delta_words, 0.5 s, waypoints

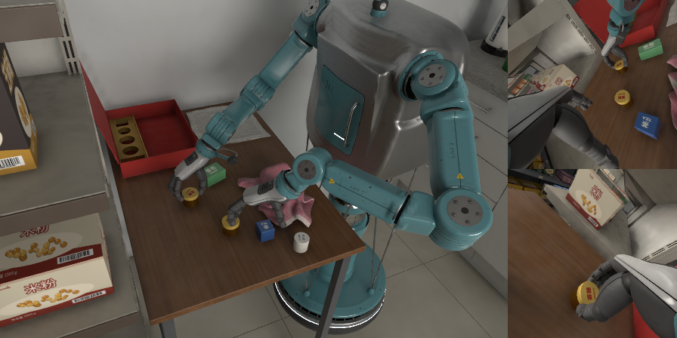R -154 789 844, 0 100 0, -92 0 -40, 42, tips 15 18 124, 21 74 125, 4 75 126. L 37 695 655, 0 100 0, 99 0 -11, 96, tips 15 12 123, 21 -106 124, 4 -106 125. Base. Camera 827, 3 63 77, 100 -4 0

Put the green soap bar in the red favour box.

R left 2 up 25 away 7 close 15t501514498i499491498m500494499 L left 11 down 2 away 24 tipnear 2 cw 4 tipleft 1 close 13t500489501i500511501m500512500 B500500500
